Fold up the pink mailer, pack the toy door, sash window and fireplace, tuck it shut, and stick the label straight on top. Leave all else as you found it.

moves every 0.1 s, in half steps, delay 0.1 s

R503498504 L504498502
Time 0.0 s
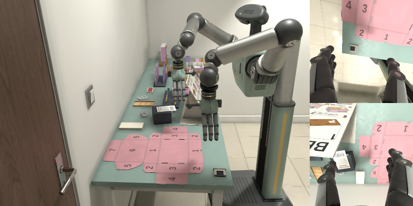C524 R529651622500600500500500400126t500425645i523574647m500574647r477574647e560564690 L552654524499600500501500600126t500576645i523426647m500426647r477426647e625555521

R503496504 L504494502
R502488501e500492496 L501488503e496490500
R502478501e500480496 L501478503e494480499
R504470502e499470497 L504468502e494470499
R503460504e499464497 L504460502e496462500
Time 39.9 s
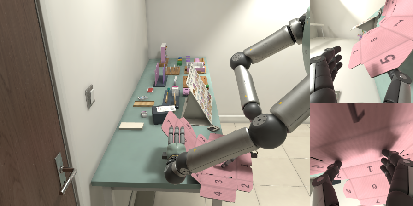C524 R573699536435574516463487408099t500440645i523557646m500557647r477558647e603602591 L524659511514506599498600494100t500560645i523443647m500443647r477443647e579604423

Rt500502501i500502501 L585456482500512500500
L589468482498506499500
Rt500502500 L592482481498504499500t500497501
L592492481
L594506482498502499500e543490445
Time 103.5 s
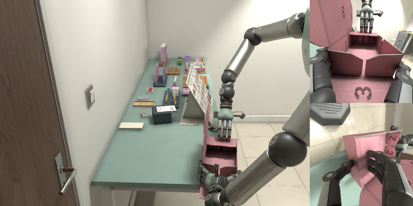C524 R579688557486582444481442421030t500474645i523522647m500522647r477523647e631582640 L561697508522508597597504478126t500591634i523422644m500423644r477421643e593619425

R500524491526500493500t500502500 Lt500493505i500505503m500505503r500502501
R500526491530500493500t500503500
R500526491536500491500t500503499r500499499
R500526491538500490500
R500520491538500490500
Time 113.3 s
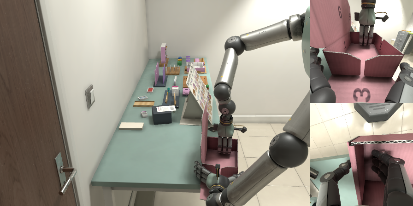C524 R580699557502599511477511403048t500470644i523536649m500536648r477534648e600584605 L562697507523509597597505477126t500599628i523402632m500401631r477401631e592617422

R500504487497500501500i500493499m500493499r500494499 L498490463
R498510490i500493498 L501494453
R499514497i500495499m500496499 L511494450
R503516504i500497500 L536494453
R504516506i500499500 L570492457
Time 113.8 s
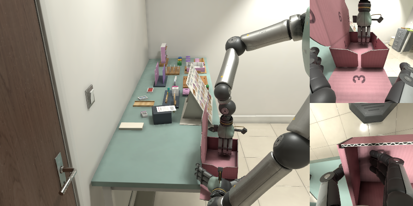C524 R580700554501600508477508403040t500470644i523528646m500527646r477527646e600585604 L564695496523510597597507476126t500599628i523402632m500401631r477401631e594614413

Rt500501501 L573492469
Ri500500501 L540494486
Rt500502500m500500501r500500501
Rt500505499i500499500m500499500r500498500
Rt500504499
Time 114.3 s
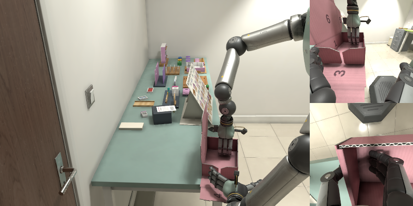C524 R579701553501600507477507403039t500470645i523527646m500526646r477526646e600586605 L575694490523510597597507476126t500599628i523402632m500401631r477401631e597611406

hold
Rt500503500r500499501 L503498499499500502500t500498502i500502501m500501501r500501501
L503498495500500513500t500494505i500506503m500505503r500505503
Ri500500501 L505498489501498530500t500491507i500509505m500509505r500509505
Rt500502499m500500501 L506498487500496536500t500489509i500510507m500511507r500511507
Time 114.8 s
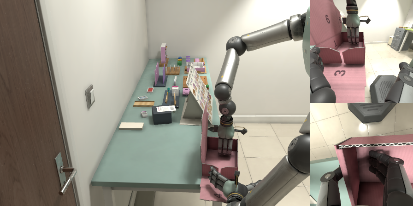C524 R579701553501600507477507403039t500470645i523527645m500526645r477526646e600586605 L575694489521512597596518477126t500595632i523408635m500406634r477406634e597609404

Rr500500501 L505498485499496538500t500488509i500511508m500511508r500511508
L506496487502498537500t500488508i500511507m500511507r500511507
L507498486502498537500t500487508i500511507m500511507r500511507e499488488
Rt500503500i500499501m500499501r500499501 L509498487502498537500t500487506i500511505m500511506r500512506
Rt500504499r500499500 L507498486502496537500t500488503i500511503m500512504r500512504
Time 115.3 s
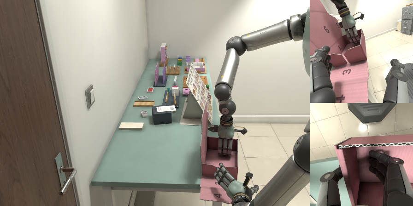C524 R579701553501600507477507403039t500470645i523527645m500526646r477526646e600586605 L577694485514517598586547479126t500580642i523422644m500421644r477421644e598605399

L506498487502496537500i500510501m500512502r500511502
L506498487500496536500i500510501m500510501r500509501
Rt500503500 L507498486500496536500t500501500i500509500m500509500r500509500
L507498486502498537500t500501500i500510500m500509500r500510500
Ri500500501 L506498487502498537500t500496500i500511500m500510500r500511500
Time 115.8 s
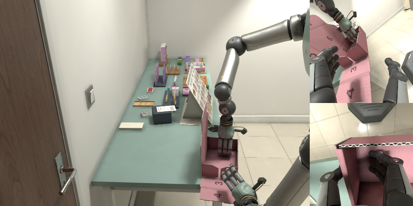C524 R579701553501600506477506403039t500470645i523526646m500526646r477525646e600586605 L578693481504519598562576483114t500572645i523440647m500440647r477440647e600603396

Rm500500501 L506498487500496536500t500492500i500511500m500511500r500510500
Rt500502500r500500501 L509498487500496536500t500489500i500511500m500511500r500511500
L507498486501498538500t500489500i500511500m500511500r500511500e507506499
Rt500501500 L506500487502498537500t500489500i500511500m500511500r500511500
R504514511i500501501 L506500487502496537500t500489500i500512500m500511500r500511500
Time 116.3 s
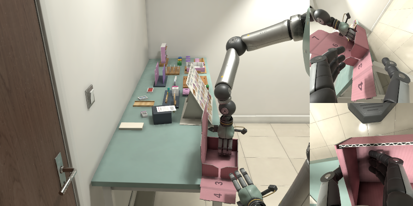C524 R579701553501600506477507403039t500470645i523526646m500526646r477525646e600586605 L579693476495518598532593484085t500558645i523457647m500456647r477456647e603603394

Rm500501501 L508498488502496537500t500489500i500512500m500512500r500512500
L506500487502496537500t500488500i500512500m500512500r500512500
L502516487503494530500t500488500i500512500m500512500r500512500
L497536487504494524500t500489500i500511500m500512500r500512500
L483548489504492515500t500490500i500505500m500506500r500505500
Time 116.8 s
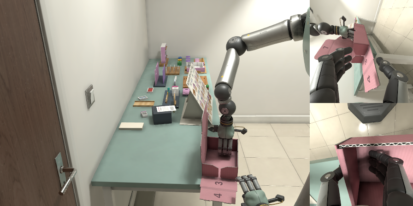C524 R579701553501600506477507403039t500469645i523527646m500526646r477526646e600586605 L579697472486513598503599487051t500543645i523475647m500474647r477473647e609611397

L469552491504492504500t500490500i500504500m500505500r500505500
L459536489503494499500t500489500
L453510488t500488500
L458474490500500500500t500496500i500501500m500502500r500502500e481492502
L477444497502506501500t500492498i500505499m500505499r500505499e463460471
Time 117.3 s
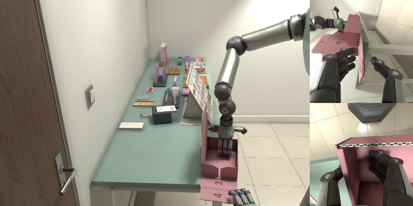C524 R579701553501600506477506403039t500469645i523527646m500526646r477526646e600586605 L570704469482510598502599490033t500530646i523479647m500478647r477478647e614622406

L488426505504516502500t500497500i500501500m500500499r500501500
L493420519506524501500t500497499m500501500r500501500
L486422533506530501500t500492498i500503499m500504499r500503499
L480428546504532500500t500486495i500506498m500507498r500507498
L474436556505532498500t500490497i500504499m500505499r500504499
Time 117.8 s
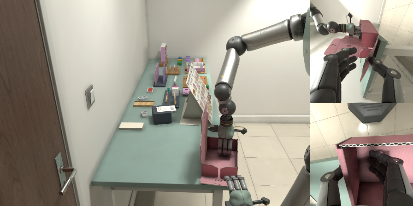C524 R579701553501600506477507403039t500469645i523527646m500526646r477525646e600586605 L565683475504506600500600494021t500522644i523483645m500484645r477483646e600606399

L474442565507532499500t500501501i500496501m500495501r500495501
L484454573507526499500t500505503
L493460577505520498500t500506503r500495501
L505472576507512499500t500504503
L514486567507504499500t500503502e483512534
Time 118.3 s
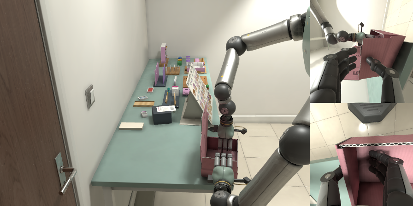C524 R579701553501600506477506403039t500469645i523527646m500526646r477525646e600586605 L562671493525499597500600501026t500523645i523480646m500479646r477479646e588603408

L512494544505500498500
hold
hold
Lt500500499
Lt500499499
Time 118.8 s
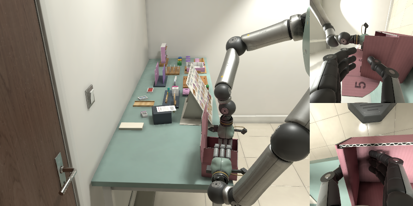C524 R579701553501600506477507403039t500469645i523527646m500526646r477525646e600586605 L563670499525496597501600503028t500525646i523479646m500479646r477479646e587604411

L501502503
L502518505494500504500t500499499
L500538509487500505500
L498536508477500506500
L499524506470500507500
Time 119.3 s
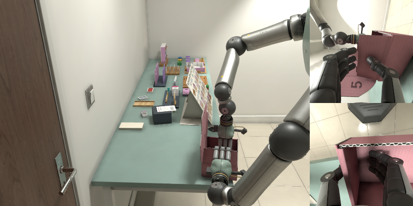C524 R579701553501600506477507403039t500469645i523527646m500526646r477525646e600586605 L563676500525503597499600497026t500523645i523479646m500479646r477479646e584602413

L500518500464500509500t500501500e457422488
L503518499464500509500e468424484
L503526499470500507500e481454493
L503536504477500506500e489484504
L504540511485502504500e496508512
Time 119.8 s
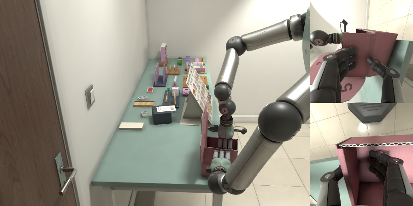C524 R579701553501600506477507403039t500469645i523527646m500526646r477525646e600586605 L563684499523534591491594467026t500523645i523479646m500479646r477479646e577588410

L505534518492502503500e503524513
L506534519493500501500e505526512
L506536514491500500500i500501500e505522512
L504526506493500501500
L504514506t500499500
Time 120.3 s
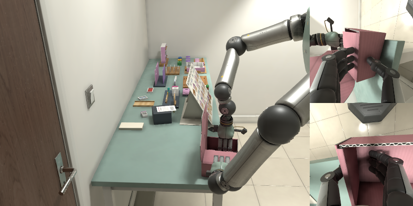C524 R579701553501600507477507403039t500469645i523527646m500526646r477525646e600586605 L563692502523540589489592461031t500522644i523474648m500474647r477474648e578592412

Lt500496499i500506498m500506498r500506498
hold
hold
hold
Lt500497500i500507499m500507499r500507499
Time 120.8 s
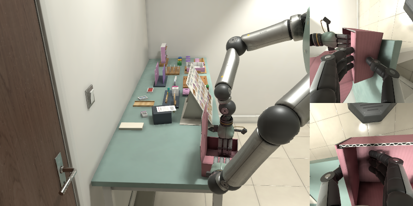C524 R579701553501600506477507403039t500469645i523527646m500526646r477525646e600586605 L563692502523541588489591460029t500521643i523474647m500474647r477474647e578592412

Lt500496500
Lt500495499i500508498r500508498
Lt500494499m500508498
hold
Lt500493498i500509498m500509498r500509498
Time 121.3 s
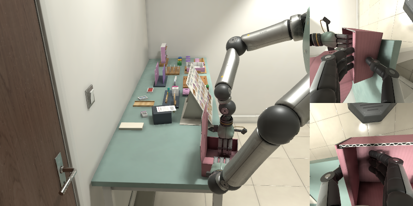C524 R579701553501600507477507403039t500469645i523527646m500526646r477525646e600586605 L563692502523541588489591460028t500520643i523474647m500474647r477474647e578592412

L505500509490498502500t500492498
L505498513475498505500r500510498e487468494
L505496513467500508500i500509498m500509498r500509498e485460495
L506498514464502509500t500494498i500507498m500507498r500507498e484462501
L506502514462500508500t500499500i500503500m500503500r500503500e486474506
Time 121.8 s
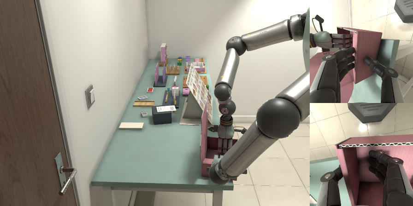C524 R579701553501600507477507403039t500469645i523527646m500526646r477525646e600586605 L563691503519558579485582444021t500517643i523478646m500478646r477478646e575583410

L506504514462500508500t500502500i500501500m500501500r500501500e485480513
L506508514462500508500t500502501i500500501m500500501r500500501e482486522
L506510514462500508500t500503501e480494530
L505514513462500508500e479498539
L505516513462500508500m500501500e471494555
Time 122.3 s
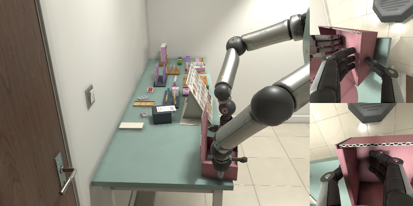C524 R579701554501600507477507403039t500469645i523527646m500526646r477525646e600586605 L564692505513584553479555419025t500519643i523477647m500477647r477477647e571578415

L504516511462500510500
L504516511462500510500t500499500
L503516508462498508500
L503514508462498508500
L500510509463498511500
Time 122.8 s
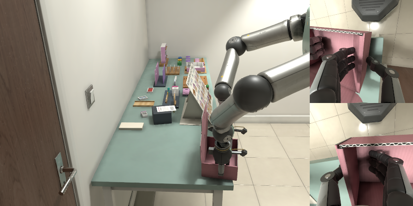C524 R579701554501600506477506403039t500469645i523527646m500526646r477525646e600586605 L565696506506597522476522406025t500520644i523477647m500477647r477477647e563576434

L500510509463500511500
L500510509462500508500i500501500r500501500
L501510507462498508500t500501500
L502506505474498507500e502504581
hold
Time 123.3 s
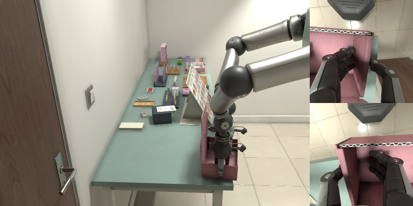C524 R579701554501600506477506403039t500469645i523527646m500526646r477526646e600586605 L565698507498600492475492403025t500520644i523478647m500478647r477478647e561577459

L502500501497500501500
Lt500498500
L500502500t500497499r500501499
L500502500t500492497i500505498m500505498r500505498
L501502498t500486495i500509497m500509497r500509497
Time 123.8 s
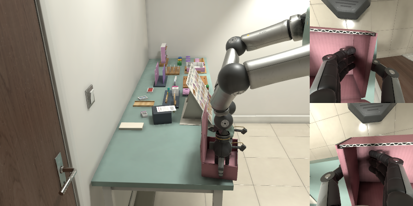C524 R579701554501600506477506403039t500470645i523527646m500526646r477526646e600586605 L565698507498599490475489404024t500520644i523478646m500478646r477478646e561577460

L500500496
L500500496t500486495i500509498m500509498r500509498
L500500496t500485495i500510498m500509498r500510498
L498500495t500485494m500510498
L498500495t500484493i500511497m500511497r500511497
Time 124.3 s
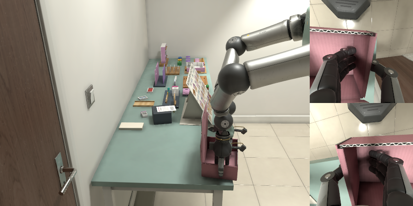C524 R579701554501600506477506403039t500470645i523527646m500526646r477526646e600586605 L564698506498600490475490404020t500517643i523479646m500479646r477479646e561577459

L499500493
L497500492504500500500
L497498492510500498500
L499496493515500496500i500512496m500512496r500512496
L501492494518500495500t500485493i500513496m500513496r500513496
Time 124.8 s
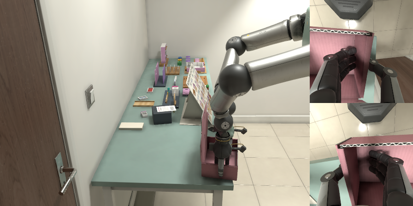C524 R579701554501600506477506403039t500470645i523527646m500526646r477526646e600586605 L564698505500600499475499403013t500513642i523482646m500482646r477482646e561576452

L502490496518500495500t500486494
L500490500518500495500i500512497
L501492503513500497500i500510497m500510497r500509497
Lt500490497m500508498
L501494503503500499500t500491497i500506498m500505499r500505499
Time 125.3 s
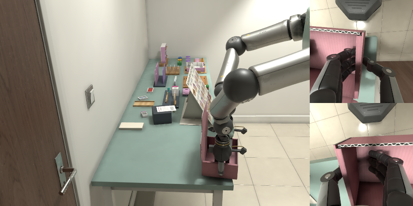C524 R579700553501600506477506403039t500469646i523526646m500526646r477525646e600585605 L564697505502600509475510404005t500510642i523488645m500488645r477488645e562576442

Lt500493498i500505498r500504499
Lt500495499i500504499m500503499r500503500
Lt500497499i500503499m500502499r500502499
Lt500490496i500506498m500506498r500505498
Lt500485493i500508497m500508497r500507497
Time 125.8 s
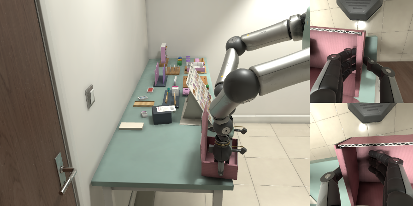C524 R579700553501600506477506403039t500469646i523526646m500526646r477525646e600585605 L564697505502599510475510404006t500511643i523488645m500488645r477488645e562576441

hold
Lt500484492i500509497m500509497r500509497
L502496501
Lt500484492
L502498501493500501500i500510496
L503502504482500505500
L502504505474500507500
L502504505474500507500
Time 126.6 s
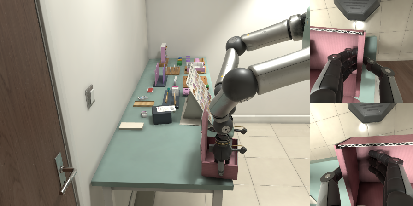C524 R579701553501600506477507403039t500469645i523526646m500526646r477525646e600586605 L564697505501600502475502403004t500511643i523489646m500489646r477489646e561576450

L500504504477500506500
L501506503477500506500
L501510503477500506500t500482491i500508497e509512572
Rr500501500 L499512502479500505500e511512568
L500512500485500504500
